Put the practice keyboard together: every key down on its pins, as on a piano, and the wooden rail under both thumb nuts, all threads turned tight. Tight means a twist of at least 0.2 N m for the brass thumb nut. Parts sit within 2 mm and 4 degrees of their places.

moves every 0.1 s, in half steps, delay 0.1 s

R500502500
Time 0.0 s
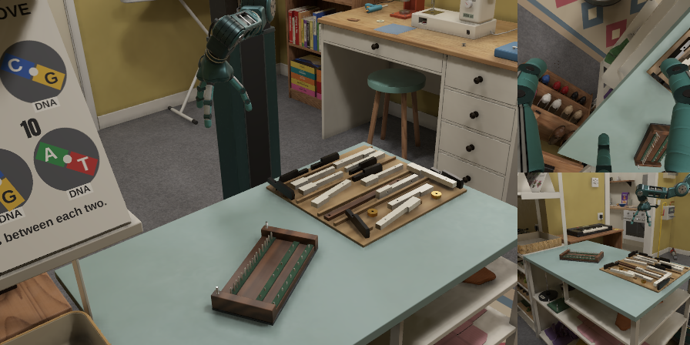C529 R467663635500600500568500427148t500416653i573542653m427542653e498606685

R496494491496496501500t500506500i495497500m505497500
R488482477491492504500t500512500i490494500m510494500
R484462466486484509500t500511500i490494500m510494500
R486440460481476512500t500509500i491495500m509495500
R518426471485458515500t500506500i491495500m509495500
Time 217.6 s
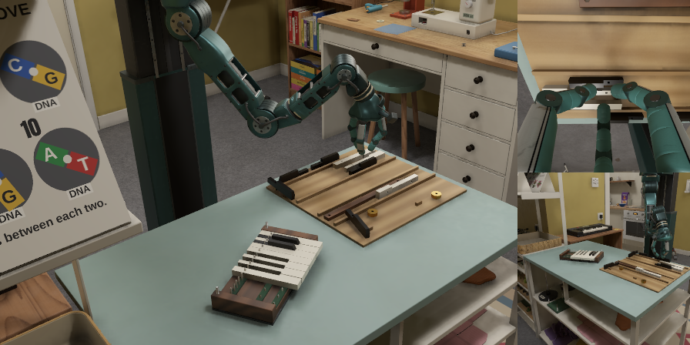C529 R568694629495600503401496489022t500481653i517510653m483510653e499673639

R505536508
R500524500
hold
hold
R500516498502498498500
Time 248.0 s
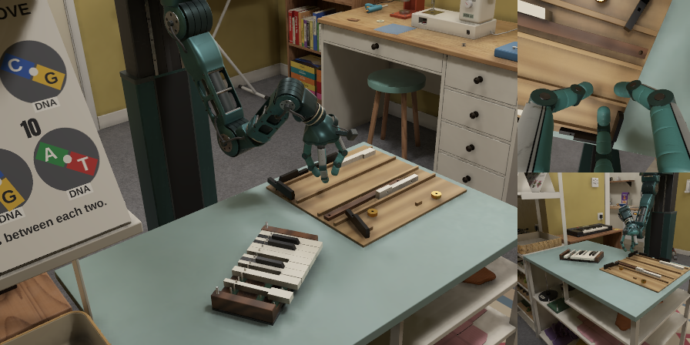C529 R539692595508600495410505456032t500475653i521512653m479512652e481679624

R563502619496452504500
R565500617498454504500
R565500617498456504500
R565502613496456502500
R560502609496458502500
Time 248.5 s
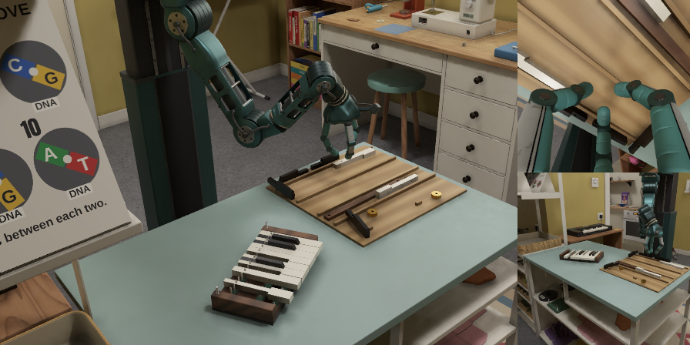C529 R555692625507600493435499424032t500475653i521512653m479512652e492676634

R553504598498462504500
R542512585498466506500
R529528562498474504500
R519542540500484502500
R509544517
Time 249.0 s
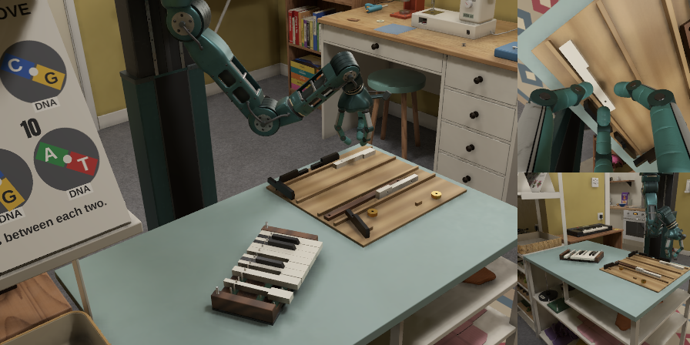C529 R565697644505600492457495410032t500475653i521512653m479512652e499673642

R502538504
R500522500
R500510500
hold
R498502500500498500500
hold
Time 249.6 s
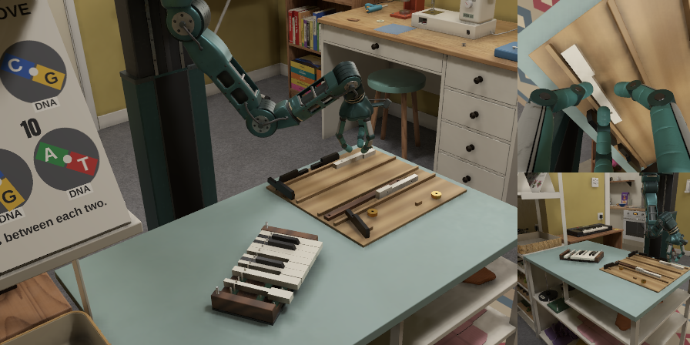C529 R565702645505600493458495409032t500475653i521512653m479512652e497675642

hold
R502514500
R500526498500502498500
R500528498
R500520498
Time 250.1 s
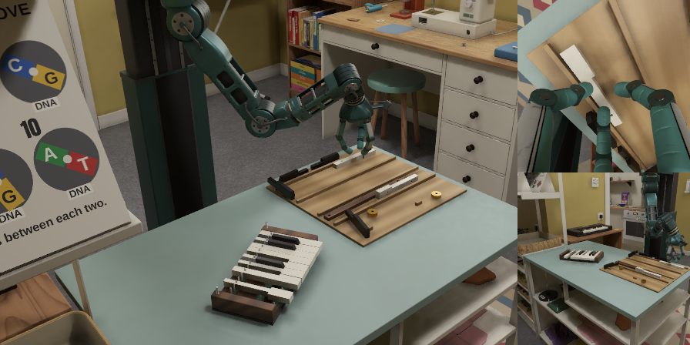C529 R565705645505600493458496409032t500475653i521512653m479512652e496676642

R500514500
R500512500
R504508494
R509508487
R511508483
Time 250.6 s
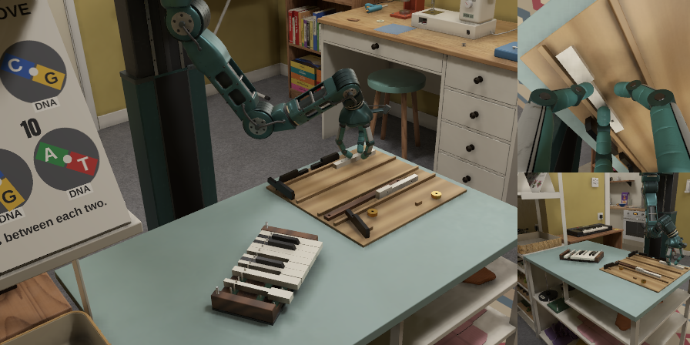C529 R566706644506600493458496409031t500476652i521512653m479512652e496675642

R512508481t500499500
R512508481m499501501
R512508481
R514508481
R513508483
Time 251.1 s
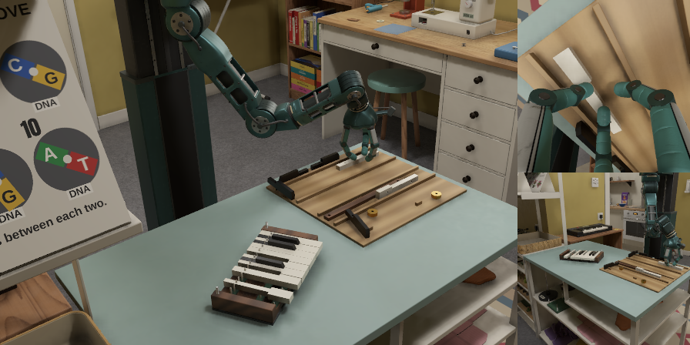C529 R568706640506600493458496409031t500476652i521512653m480512652e498674640

R509508489m498501501
R502506494t500499501
R500500496
R500492498
R500482498
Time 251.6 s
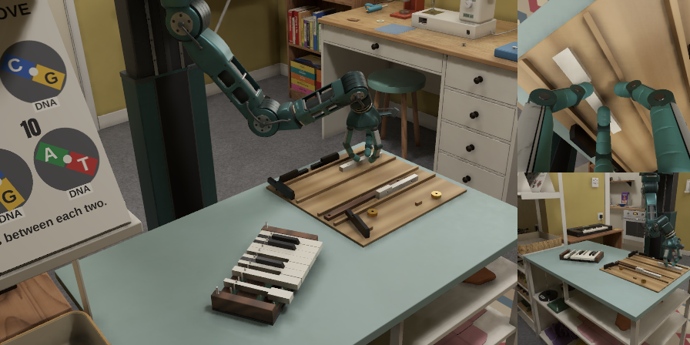C529 R570706638505600493458496409033t500475653i521512653m479512653e499673639

R500476500m501500500
R500482502
hold
Rt500501500
hold
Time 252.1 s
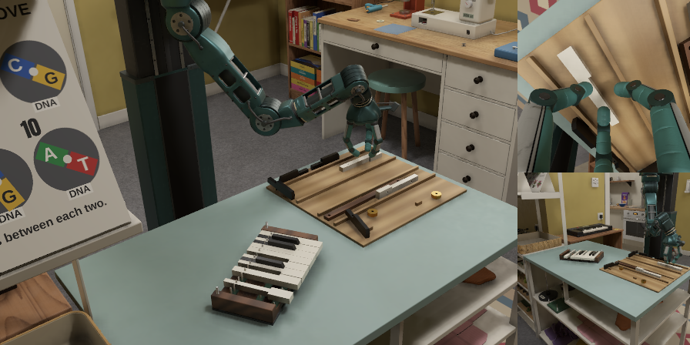C529 R570702638506600493458496409032t500475653i521512653m479512653e500672639

R500500498
R500484500
R500466500500502500500
R498456500502518500500
R494458500504538500500
R492474499506560500500
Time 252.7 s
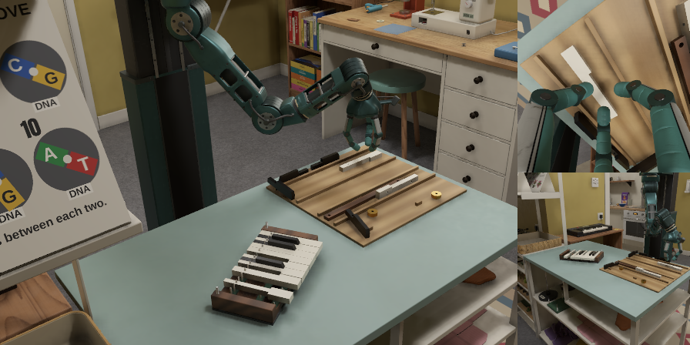C529 R569695638505600493450497413032t500476653i521512653m479512653e502671639

R490490501508574501500
R488500501508578501500
R488502499508578501500
R488506499506572500500
R490512499504562500500
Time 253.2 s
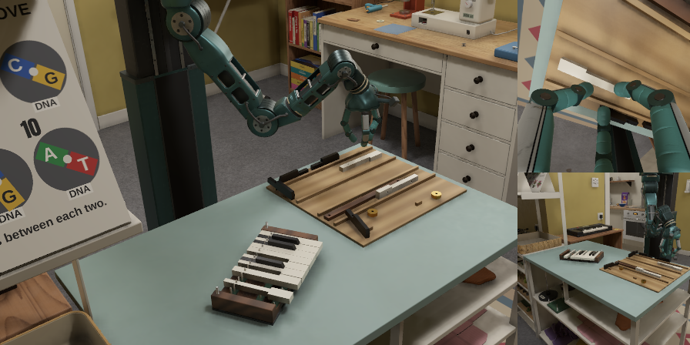C529 R567692638501600498408501461032t500476653i521512653m479512653e497675642

R492528501502546502500
R496542500502530502500
R496548498500516502500
R498540498500506500500
R500524500
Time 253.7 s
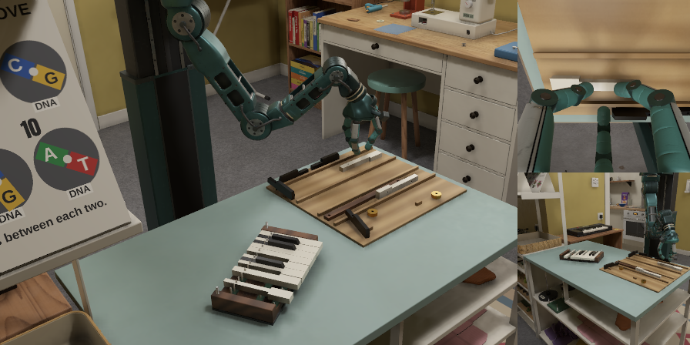C529 R565700638500600500400500491032t500476653i521512653m479512653e492678644

hold
hold
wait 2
R498518502
R498532504500502500500
R498534502
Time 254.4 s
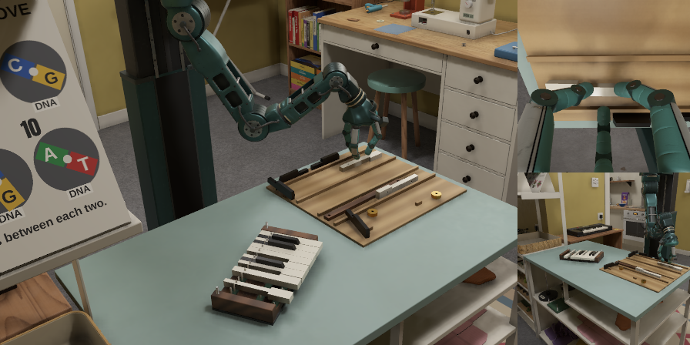C529 R565704638500600500400500491032t500476653i521512653m479512653e490679644

R500526502
R502518500
R502514502
R500510500
hold
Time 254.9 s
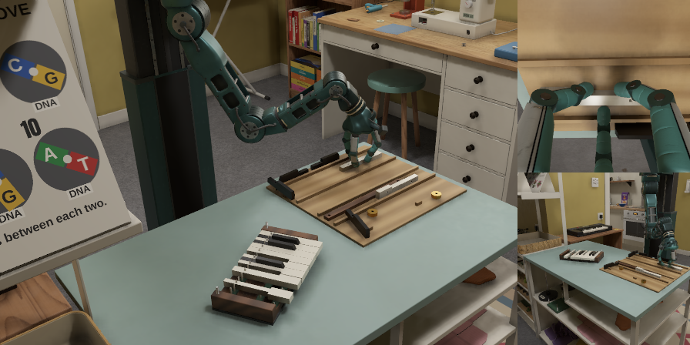C529 R565709638500600500400500491032t500476653i521512653m479512653e488680645

R500504500
Rt500504500i497498500m503498500
Rt500506500i495497500m505497500
Rt500506500
Rt500506500i495497500m505497500
Rt500501499i495497499m501500499
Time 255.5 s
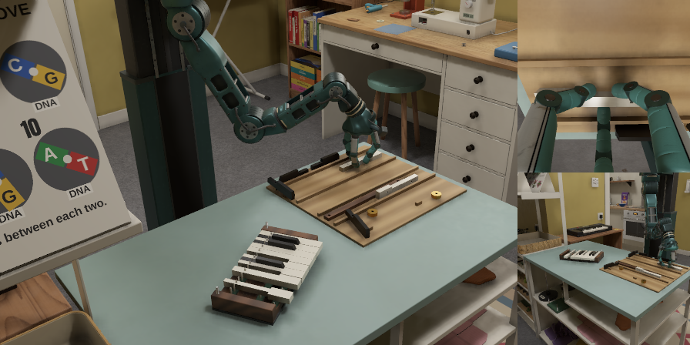C529 R565709638500600500400500491023t500481653i517510653m482511653e488680645

Ri494497499
Ri494496499
Ri497498499
Rt500504499i496498498m506496498
Rt500505498i495497496m508495496
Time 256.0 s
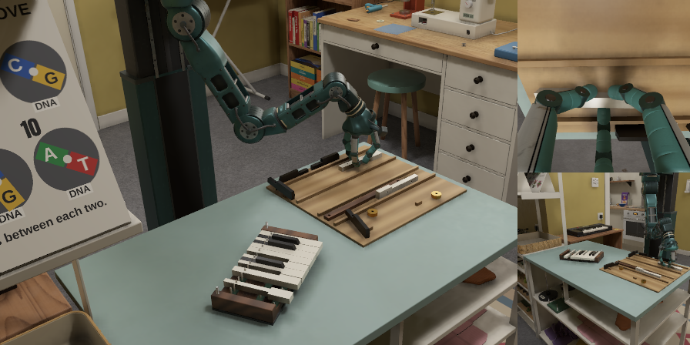C529 R565709638500600500400500491021t500481652i513508653m480511653e488680645

Rm508495497
hold
hold
R500498500
R500492500
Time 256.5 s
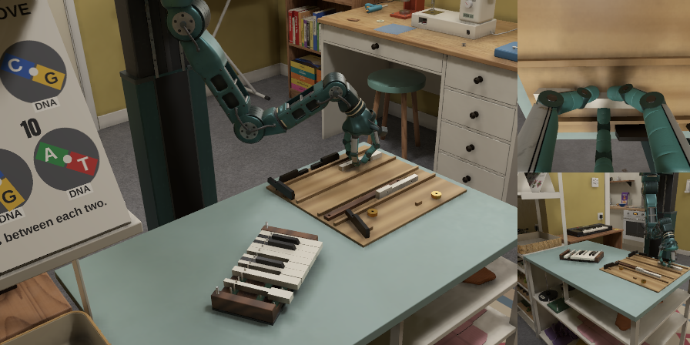C529 R565709639500600500400500491018t500484651i512507651m481511653e488680645

R500484500
R500476500
R500466500
R498458496
R493444485
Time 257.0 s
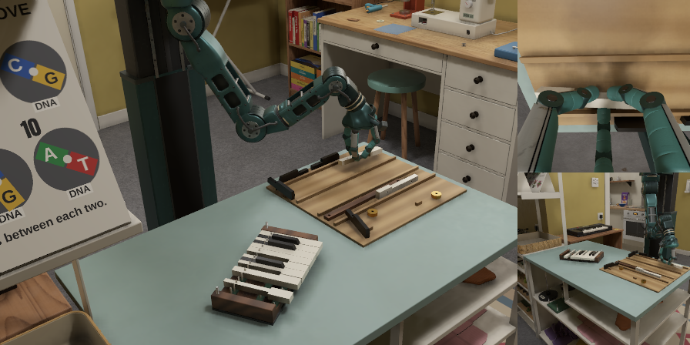C529 R565703638500600500400500491017t500484651i512507651m481511653e491678644

R484436469500504500500
R465438435500514500500
R447452406500522500500
R437470387502526500500
R433486380502526502500
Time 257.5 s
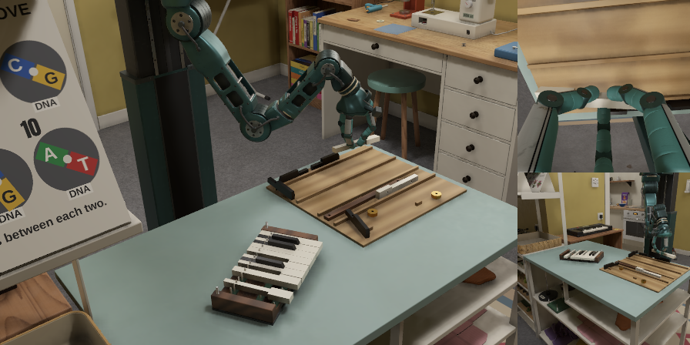C529 R557688624501600500400501502017t500484651i512507651m481511653e492677636

R433496380502526502500
R435500381500526502500
R433502380500526500500
R433504378500528500500
R433504376500528500500
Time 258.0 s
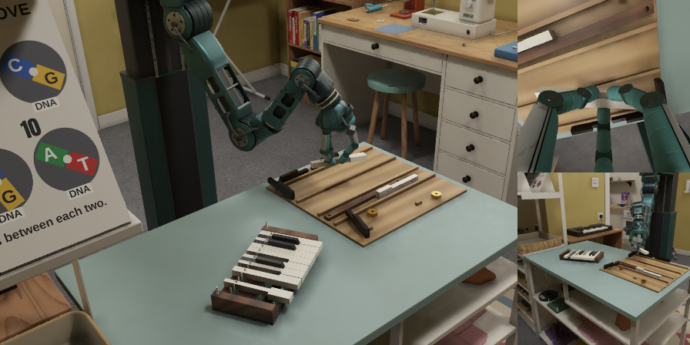C529 R540687593501600501403501525017t500484651i512507651m481511653e484677623

R433502378500526502500
R433500378500526502500
R433502380500526500500
R431502378500526500500
R431502378500526500500
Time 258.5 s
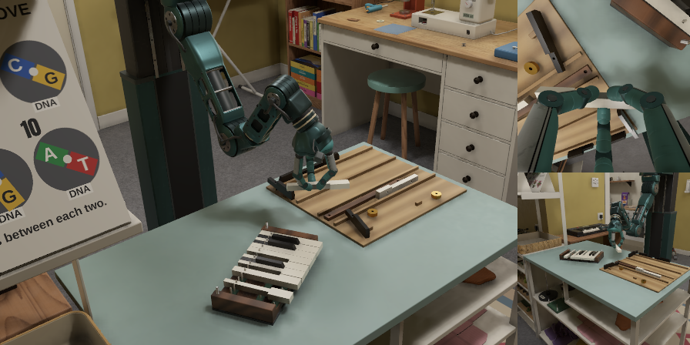C529 R522687562501600503412500547017t500484651i512507651m481511653e478673608

R433500376500526502500
R435502379498526502500
R435502381498526500500
R433502380498526500500
R435500381500526500500
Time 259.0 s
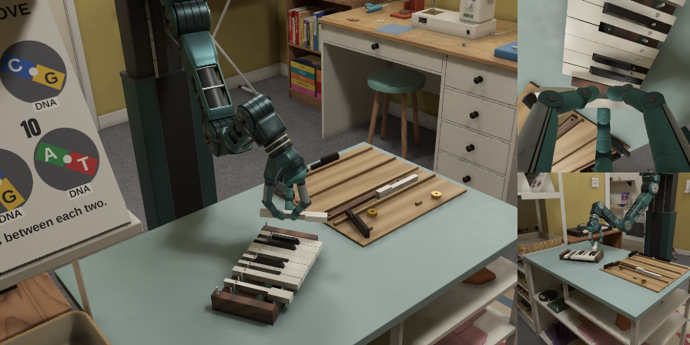C529 R505687531501600503425499566017t500484651i512507651m481511653e471663592

R437502385500526500500
R444508397498524502500
R453516412498520502500
R471532440498512500500
R485548465498508500500
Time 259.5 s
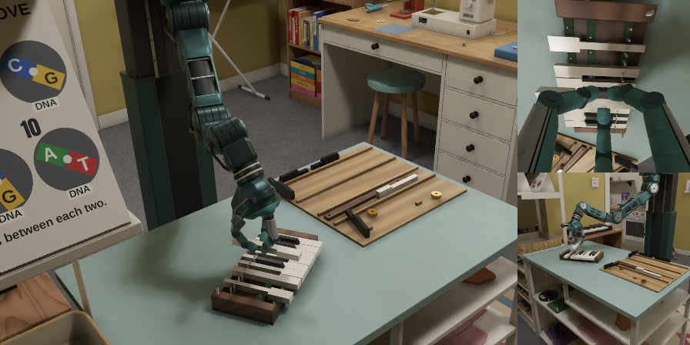C529 R490689504501600504440497580017t500484651i512507651m481511653e466647578

R497552486
R502542494
R502524500
hold
R502502500
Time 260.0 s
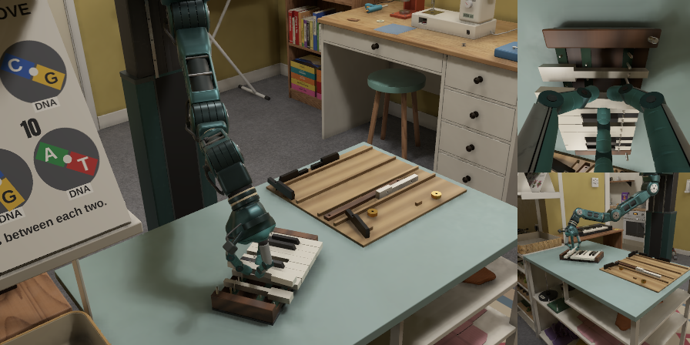C529 R489699501501600504442498581017t500484651i512507651m481511653e465648578

hold
hold
R500504498500498498500
R500506496
R500508496502498496500
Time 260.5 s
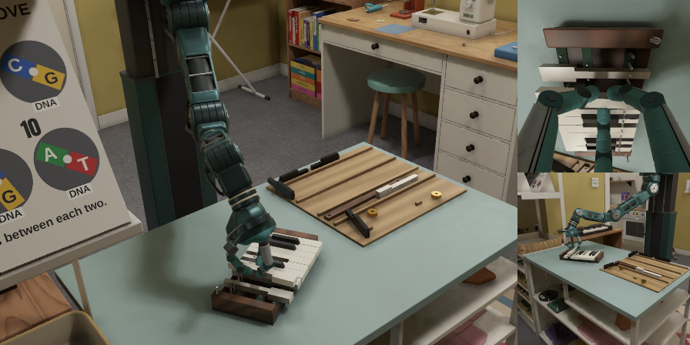C529 R489699501502600504441498581017t500484651i512507651m481511653e465647578

R500508498502498496500
R500508498
R498508498
R500508500
R500508500
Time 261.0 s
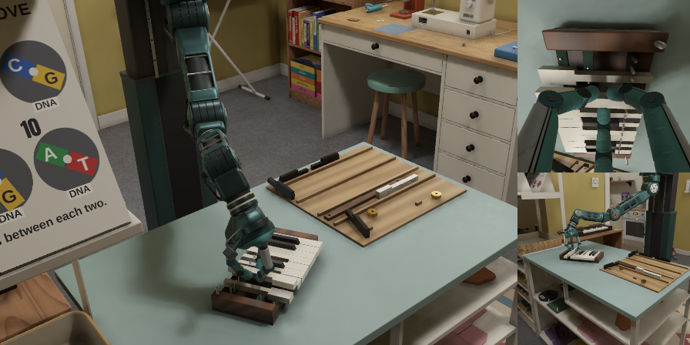C529 R489701500504600505440499580017t500484651i512507651m481511653e464646577

R502510502500498500500
R502510500
R500510500
R500510500
hold
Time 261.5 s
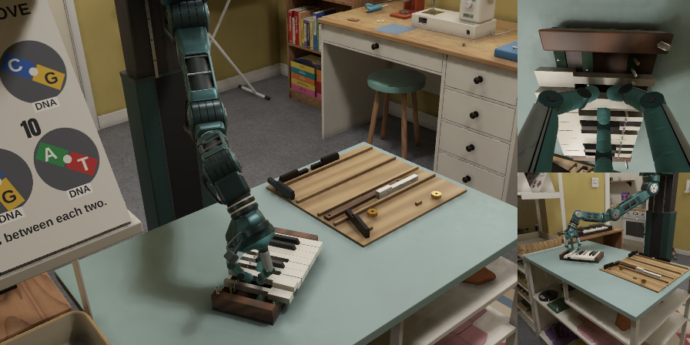C529 R489703501504600505440499580017t500484651i512507651m481511653e464646577

hold
hold
Rt500499500i499500499m505497497
Rt500495501i505503501m501499499
Rt500492501i508505501m498501499
Rt500493501i508505501m498501500
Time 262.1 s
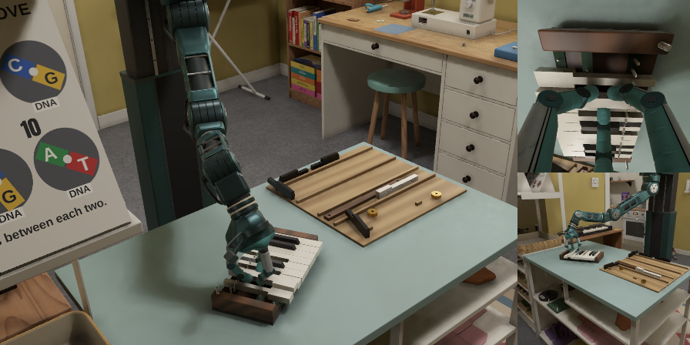C529 R489703501504600505440499580021t500481652i514508652m481511652e464646577

R498504498t500495501i507504501
R498502498t500495501i506503501m498501501
R498500498
R498496496i505503501
R498488496t500497501
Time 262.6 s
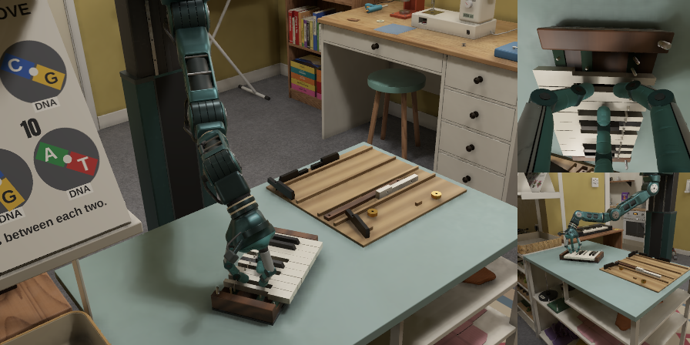C529 R489703501504600505440498580031t500476652i521512652m479512653e464646577

R498480496m501500500
R500486500t500503499i497498499m504498498
Rt500506498i493496498m506496497
Rt500501500i499500500m501500500
Rt500503499i497498499m503498499
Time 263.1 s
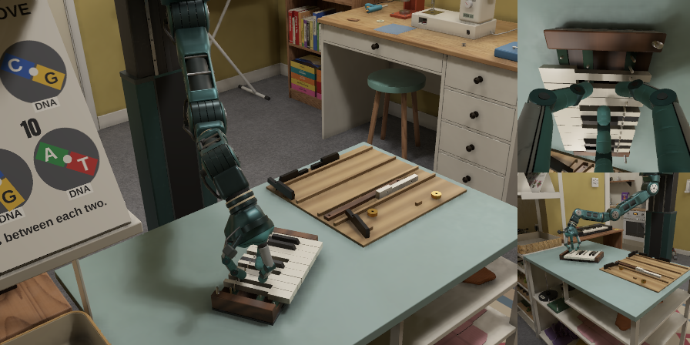C529 R489699501504600504440499580027t500478652i520511651m483510651e464646577

R502500500t500499501i500500501m497502502
R502484500t500502499i497498499m502499499
R506468504500498500500t500503499i496498499m503498499
R522464522500486500500t500501499i498499499m502499499
R543472545498472500500t500498501i502501501m497502501
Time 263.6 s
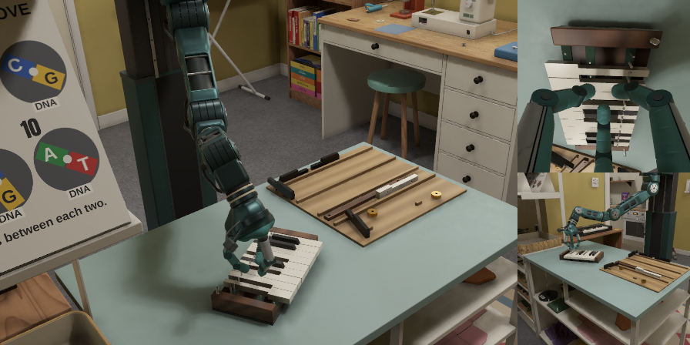C529 R491694502504600504437499578022t500480651i517510651m485509651e465647578

R563486569498456498500t500495502i505503502m494504502
R578496584498446498500t500498501i503502501m496502501
R585502593498440498500
R589504597498438500500t500501500
R589504597498438500500
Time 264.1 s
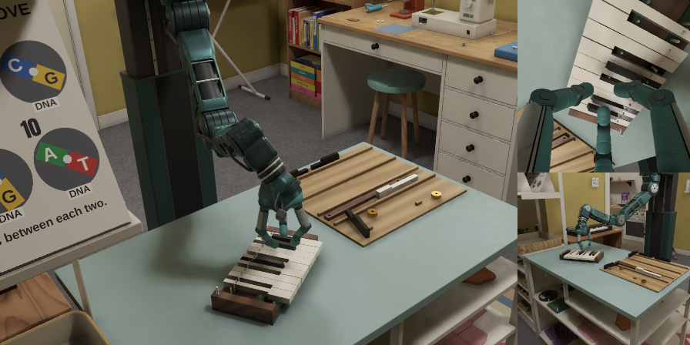C529 R510692523503600503409502541030t500477652i520512652m480512652e472658588

R591502597498438500500
R589502595500438498500
R589502595500438498500
R589502595500440500500
R589502597498440500500
